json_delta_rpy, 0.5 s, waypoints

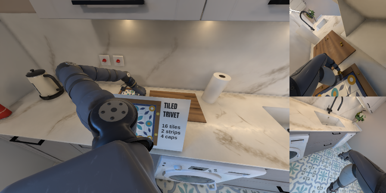R 424 -438 278, 0 0 -100, 100 0 0, 96, tips 15 -12 123, 21 106 124, 4 106 125, -13 107 122, -28 104 102. L 272 575 56, 0 0 -100, -80 60 0, 3, tips 15 -34 124, 16 -59 126, 7 -45 63, -10 -42 56, -22 -41 51. Base. Head 66 43. Camera 83 76 599, 30 67 -68, 91 -41 0

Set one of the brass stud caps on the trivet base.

{"right": {"position": {"x": 0.6, "y": -0.5, "z": -0.4}}, "left": {"position": {"x": -1.2, "y": 0.8, "z": -2.3}, "rotation": {"roll": 0.1, "pitch": 0.0, "yaw": 0.1}, "grip": 0.00, "thumb": {"thumb_x": 0.8, "thumb_y": -10.1, "thumb_z": -2.8}, "index": {"index_x": 1.9, "index_y": 10.2, "index_z": -3.2}, "middle": {"middle_x": 0.0, "middle_y": -0.1, "middle_z": 0.0}, "ring": {"ring_x": -0.3, "ring_y": -0.3, "ring_z": -0.4}, "little": {"little_x": 0.7, "little_y": 0.9, "little_z": 0.8}}, "base": {"forward": -0.4, "left": 0.0, "turn_left": 0.0}}
